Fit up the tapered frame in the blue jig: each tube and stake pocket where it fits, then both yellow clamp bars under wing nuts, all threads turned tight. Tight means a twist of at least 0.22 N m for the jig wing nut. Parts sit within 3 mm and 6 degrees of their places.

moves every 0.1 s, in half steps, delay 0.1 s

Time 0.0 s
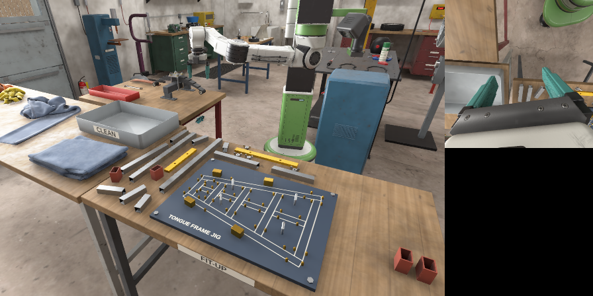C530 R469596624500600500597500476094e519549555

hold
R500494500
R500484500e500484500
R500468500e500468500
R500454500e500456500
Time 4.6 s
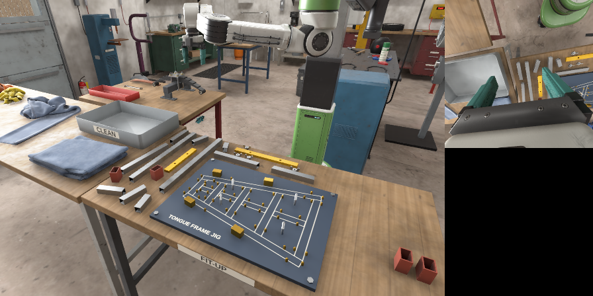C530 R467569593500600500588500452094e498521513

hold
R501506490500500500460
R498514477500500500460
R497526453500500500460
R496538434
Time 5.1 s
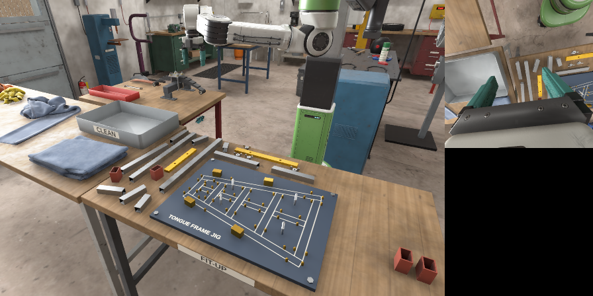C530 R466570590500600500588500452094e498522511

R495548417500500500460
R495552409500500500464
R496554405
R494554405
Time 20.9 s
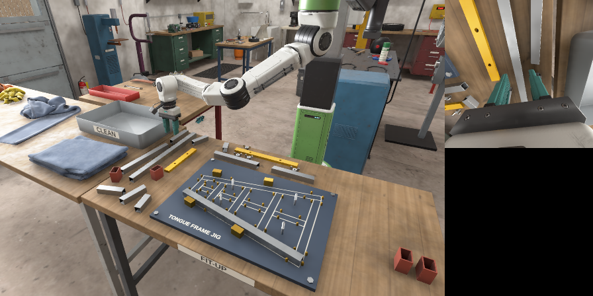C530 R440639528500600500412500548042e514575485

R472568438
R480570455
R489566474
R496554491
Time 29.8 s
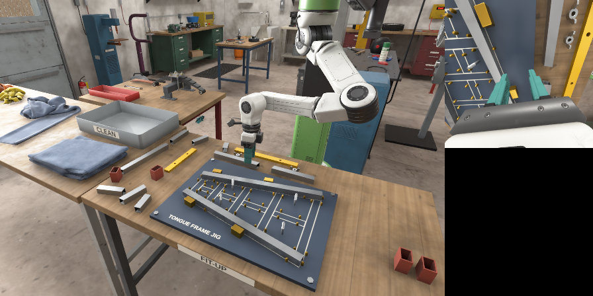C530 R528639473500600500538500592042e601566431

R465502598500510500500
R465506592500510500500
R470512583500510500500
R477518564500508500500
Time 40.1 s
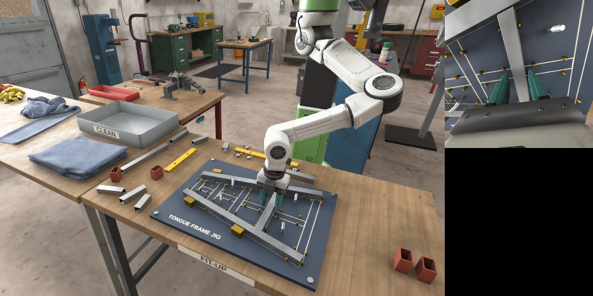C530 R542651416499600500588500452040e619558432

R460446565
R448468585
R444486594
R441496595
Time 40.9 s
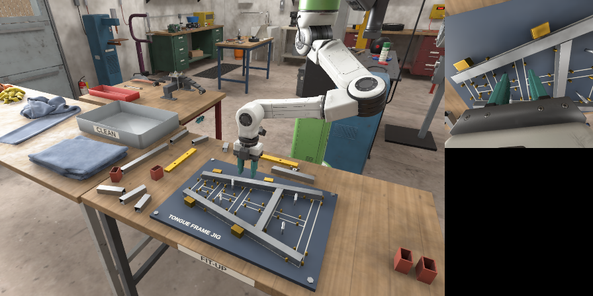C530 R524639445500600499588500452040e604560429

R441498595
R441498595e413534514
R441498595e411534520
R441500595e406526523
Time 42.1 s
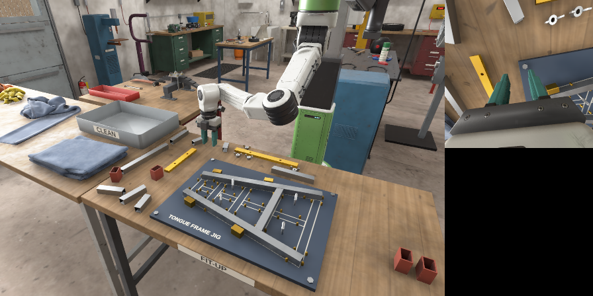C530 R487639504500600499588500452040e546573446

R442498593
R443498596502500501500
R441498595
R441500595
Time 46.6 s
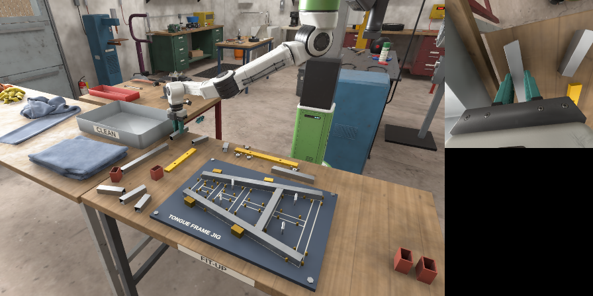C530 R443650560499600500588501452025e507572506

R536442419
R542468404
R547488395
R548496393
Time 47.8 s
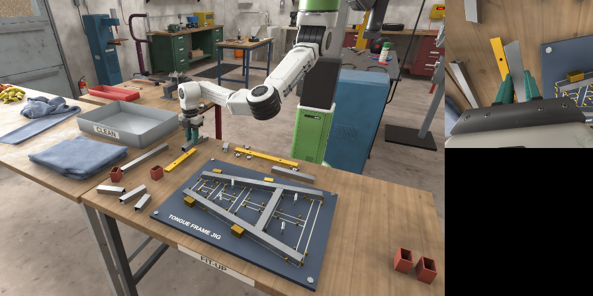C530 R469637502500600500588501452025e538571451

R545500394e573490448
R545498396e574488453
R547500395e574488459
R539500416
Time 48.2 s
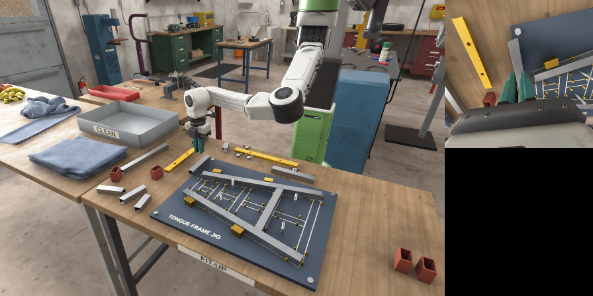C530 R477637483500600500588501452011e554569440

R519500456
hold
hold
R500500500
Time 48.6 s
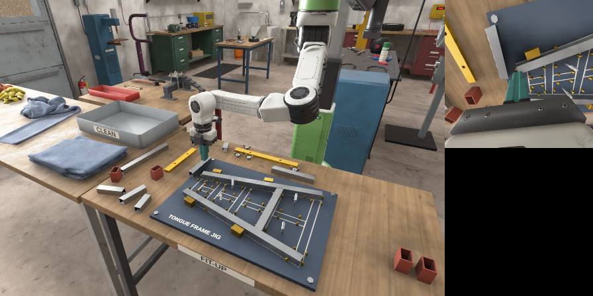C530 R483637469500600500587501452000e562568436

R501500502500500500540
R499500510500500500540
R500502523500502500540
R498504541500502500540
R499506554500504500540
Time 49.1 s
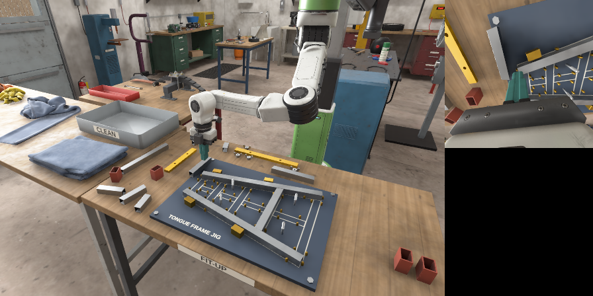C530 R483637470500600500588500452000e561568436

R498506564500504500540
R499508562500504500540
R499508552500502500540
R500508537500502500537
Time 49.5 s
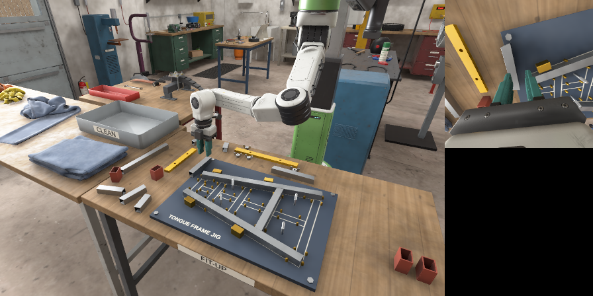C530 R483639483500600500586500449033e556570439

R500506521
R502504509
R501502502
hold
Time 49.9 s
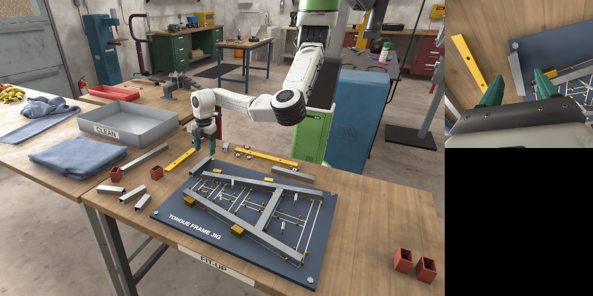C530 R483640488500600500586500448069e554572441

hold
R490502491500500500470
R482508482e494504505
R474522476e491510510
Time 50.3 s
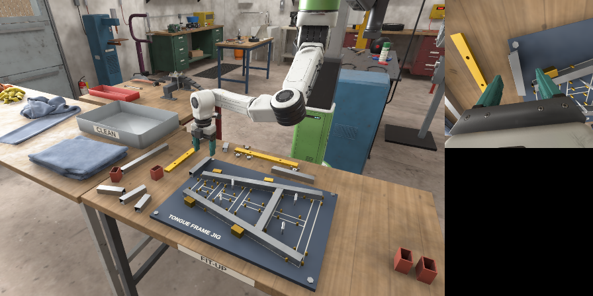C530 R481641487500600500586500448070e554572441

R472538473
R480546482
R493546494
R500540500
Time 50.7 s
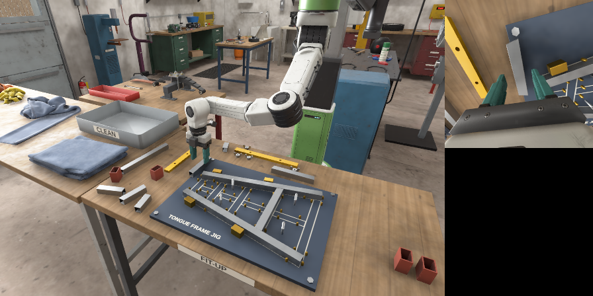C530 R477649483500600500586500448049e552574443

R500532500
R500520500
hold
hold
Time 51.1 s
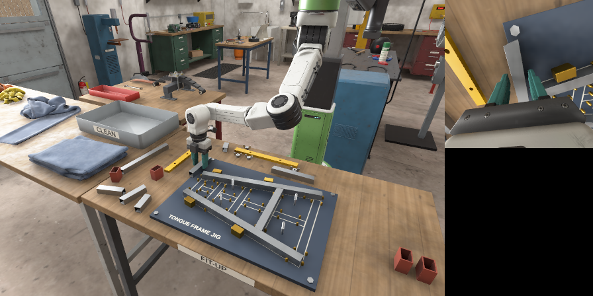C530 R477655483500600500586500448040e552577445

R500500500
hold
hold
hold
R500498500500500500460
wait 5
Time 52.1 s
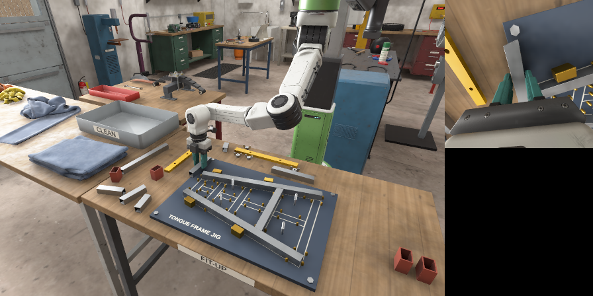C530 R477655483500600500586500448025e552577445

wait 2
R500494500
R500482500
R501460496
R505436491
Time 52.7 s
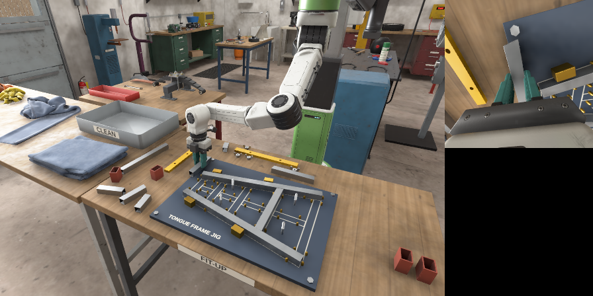C530 R477654483500600500586500448025e552576444

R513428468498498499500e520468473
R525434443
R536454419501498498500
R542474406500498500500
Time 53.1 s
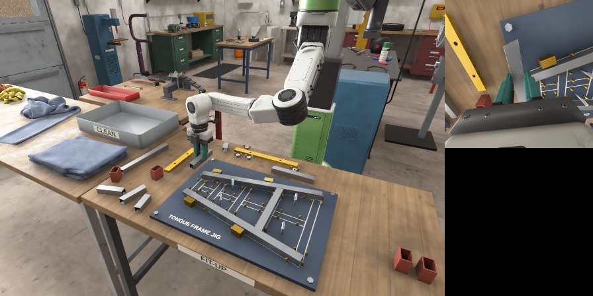C530 R480641477500600500586500449025e556570439

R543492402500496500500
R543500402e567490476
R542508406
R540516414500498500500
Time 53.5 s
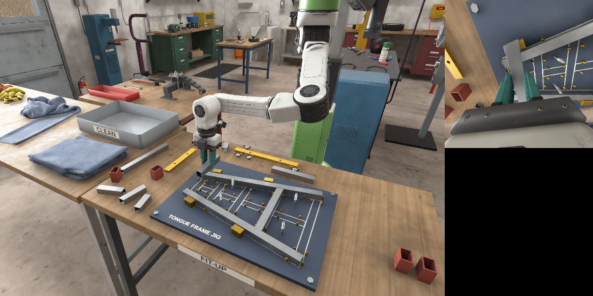C530 R488638457500600500587500451025e570566432

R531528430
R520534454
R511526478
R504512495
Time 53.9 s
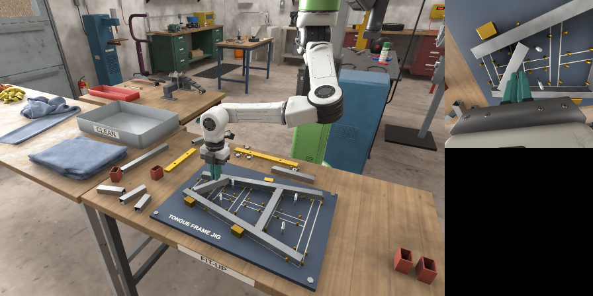C530 R495643442500600500587500451000e578566431

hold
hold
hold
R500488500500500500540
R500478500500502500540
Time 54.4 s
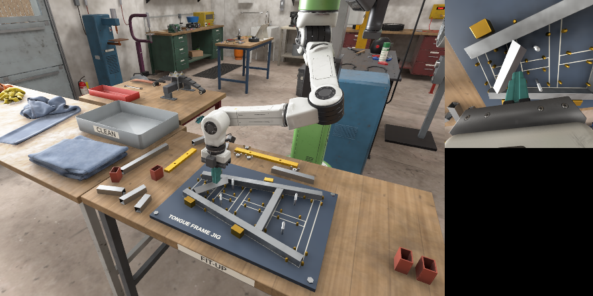C530 R495645442500600500587500451000e579566431

R501474502500508500540
R502478507500518500540
R504486509500528500540
R505494512500534500540
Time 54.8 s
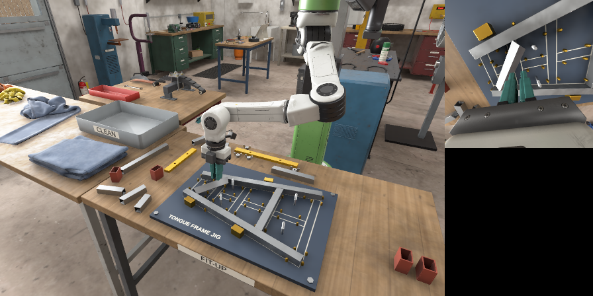C530 R496640442500600500584500446016e579563430

R505498512500536500540
R507500512500538500537
R507500512500538500500
R505500512500536500500
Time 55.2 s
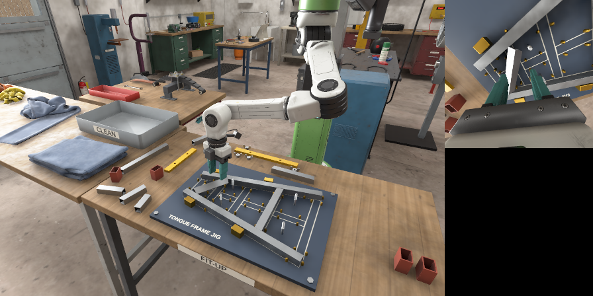C530 R497640444500600500568500427052e579560429

R505500512501534498500e498496499
R505502510501530498500
R504502509500524500500
R503504505500518500500
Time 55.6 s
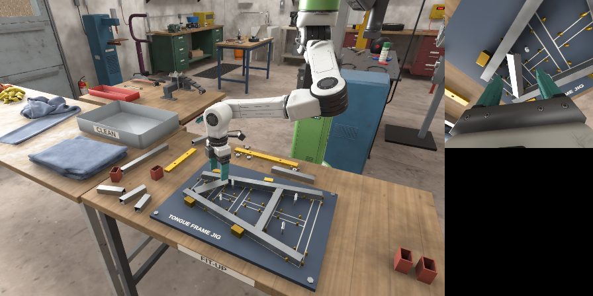C530 R498640447500600500548500412071e579559428

R501504504500512500500
R501504502
hold
hold
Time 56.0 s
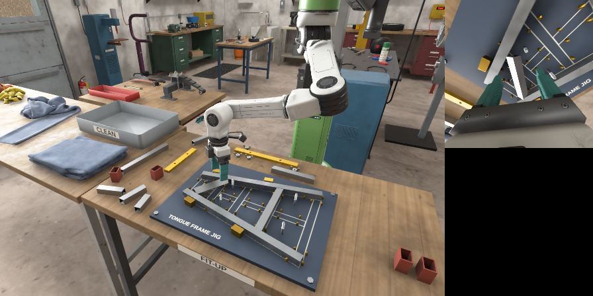C530 R498641448500600500539500408071e578558428

hold
R499502498504500501467
R497506495508500502500
R496508493515498506500
R495508494521498508500
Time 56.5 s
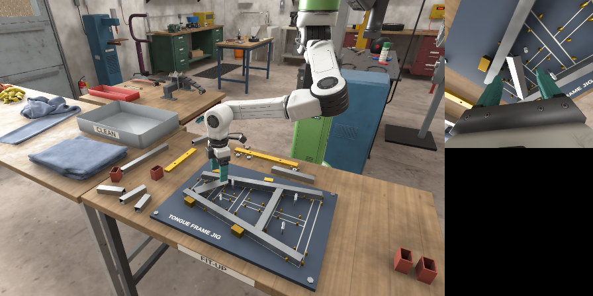C530 R498641447499600502540502408071e579559428

R493508494526498510500
R493508496530500511500
R493510496532498511500
R493508496532498513500
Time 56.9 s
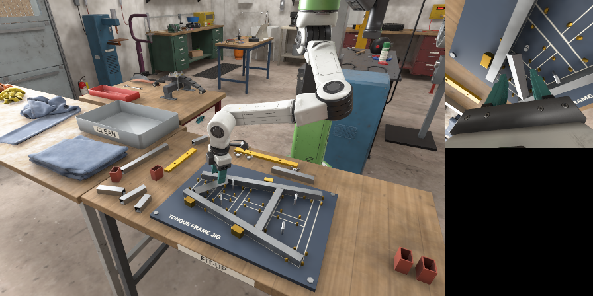C530 R497643446494598517540518410047e584563429

R493508494532498511500
R493506494530498511500
R493506496530498511500
R495506496528498510500
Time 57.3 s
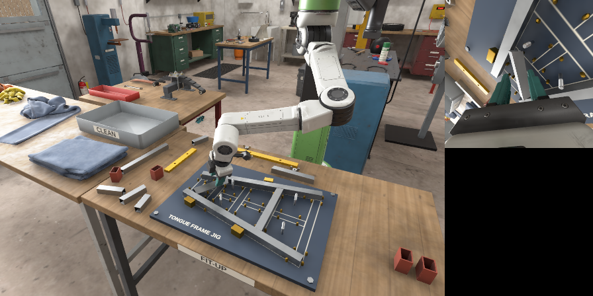C530 R495645445485590541538544419038e586568431

R497506495527500508500
R495506494525500507500
R495504494519500508500
R497504497513498506500
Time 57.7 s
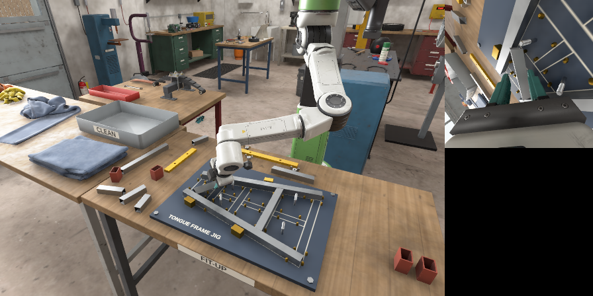C530 R494646444479579558535561429038e585573433

R499504496508500502500
R499504496
hold
R500500500
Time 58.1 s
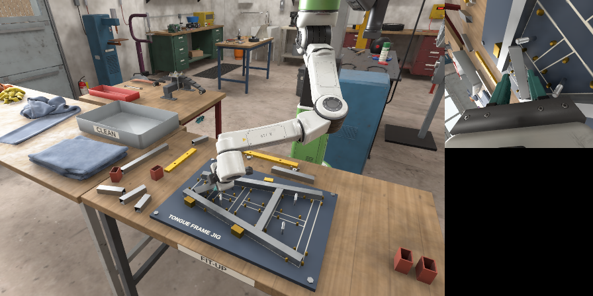C530 R494647443477574563534567434038e583576435

hold
hold
R498506508501500498500
R496514513
R492522519
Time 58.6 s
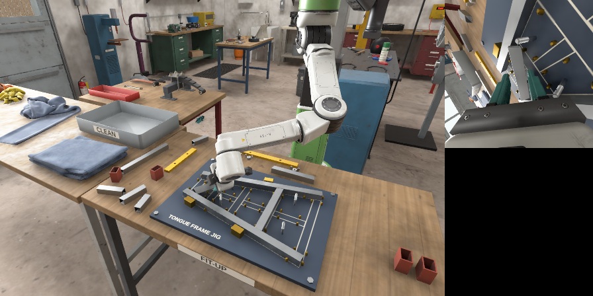C530 R494648443477574563534567434038e583576435

R492520519
R494514513
R498506506
hold
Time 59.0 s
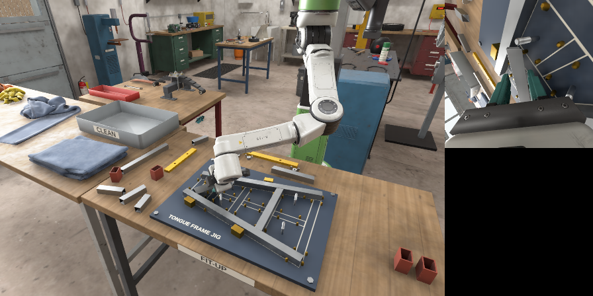C530 R492652447477574563534567434038e582578436

hold
hold
R500498500500498500462
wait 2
R499500502
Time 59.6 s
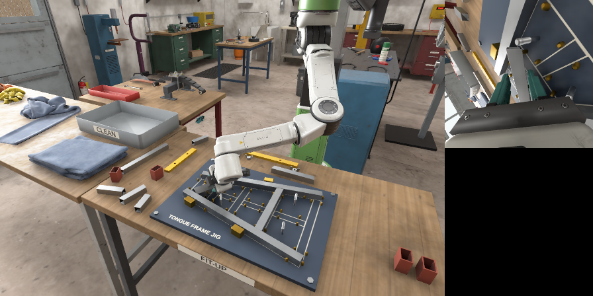C530 R492652447477574563535567434038e582578436

hold
hold
R499492502
R499480502
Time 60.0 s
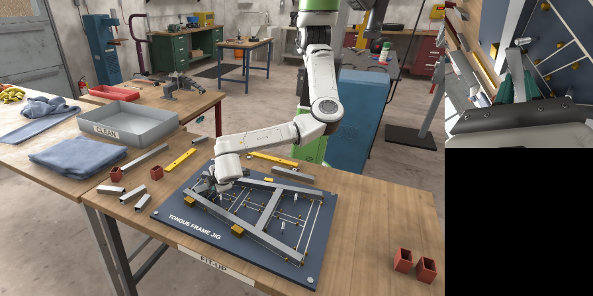C530 R492652447477574563535567434025e582578436

R500462500496502499500
R501444496489500495500
R502438494479500492500
R504450493474500490500
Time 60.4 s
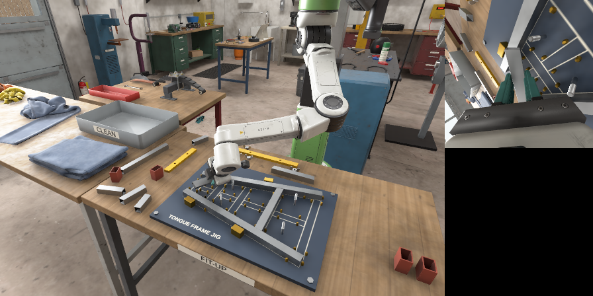C530 R492644446479578559536562430025e584574434

R504466493470498489500
R502476492468496487500
R502482492469492485500
R502490492469488485500
